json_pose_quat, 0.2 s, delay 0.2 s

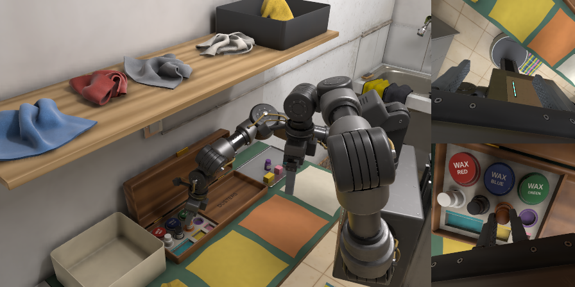R 643 -6 64, 26 2 -97, 10 -99 0, 23. L 274 156 455, 0 0 -100, 1 -100 0, 110. Base. Camera 188 1019 1060, 28 -81 -52, -94 -33 0
{"right": {"position": [0.643, -0.006, 0.064], "rotation": [0.005, -0.990, -0.051, -0.131], "gripper": 0.023}, "left": {"position": [0.274, 0.156, 0.455], "rotation": [0.002, 1.000, 0.003, 0.000], "gripper": 0.110}, "base": [0.000, 0.000, 0.000]}

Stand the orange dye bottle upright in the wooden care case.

{"right": {"position": [0.643, -0.006, 0.055], "gripper": 0.017}}
